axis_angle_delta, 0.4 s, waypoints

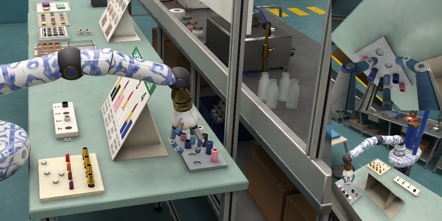R 744 -82 64, 18 3 -98, -50 87 -7, 47, tips 0 -32 147, 27 16 146, -28 16 147. Base. Camera 315 -1475 883, 22 88 -43, 97 -24 0

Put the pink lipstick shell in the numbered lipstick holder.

position: 0.1 0.1 -4.4; rotation: -0.09 -1.00 -0.01 0.2; gripper: 4.7; thumb: 0.0 0.0 0.0; index: 0.0 0.0 0.0; middle: 0.0 0.0 0.0
